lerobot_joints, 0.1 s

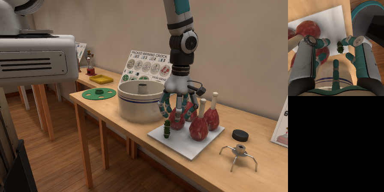R joints -3 39 121 0 20 -132, 484 26 987, 0 0 -100, -71 71 0, 59, tips 0 -38 146, 35 -12 147, 22 30 146, -22 30 146, -35 -12 147. Torso joints 891. Base. Camera 170 -446 1269, 34 87 -36, 93 -36 2
{"j1.pos": -3.4, "j2.pos": 39.1, "j3.pos": 121.5, "j4.pos": 0.3, "j5.pos": 19.6, "j6.pos": -131.8, "grip.pos": 37, "thumb_x.pos": 0.0, "thumb_y.pos": -37.7, "thumb_z.pos": 146.3, "index_x.pos": 35.4, "index_y.pos": -11.7, "index_z.pos": 146.5, "middle_x.pos": 22.1, "middle_y.pos": 30.0, "middle_z.pos": 146.5, "ring_x.pos": -22.0, "ring_y.pos": 30.0, "ring_z.pos": 146.3, "little_x.pos": -35.4, "little_y.pos": -11.7, "little_z.pos": 146.5, "t1.pos": 891.1, "forward.pos": 0.0, "left.pos": 0.0, "turn_left.pos": 0.0}

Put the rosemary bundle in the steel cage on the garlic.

{"j1.pos": -3.5, "j2.pos": 40.5, "j3.pos": 121.1, "j4.pos": -0.4, "j5.pos": 18.2, "j6.pos": -131.1, "grip.pos": 38, "thumb_x.pos": 0.0, "thumb_y.pos": -37.3, "thumb_z.pos": 146.3, "index_x.pos": 35.8, "index_y.pos": -11.5, "index_z.pos": 146.6, "middle_x.pos": 22.6, "middle_y.pos": 30.6, "middle_z.pos": 146.6, "ring_x.pos": -21.9, "ring_y.pos": 30.1, "ring_z.pos": 146.3, "little_x.pos": -35.4, "little_y.pos": -11.9, "little_z.pos": 146.5, "t1.pos": 891.2, "forward.pos": 0.1, "left.pos": 0.0, "turn_left.pos": 0.0}
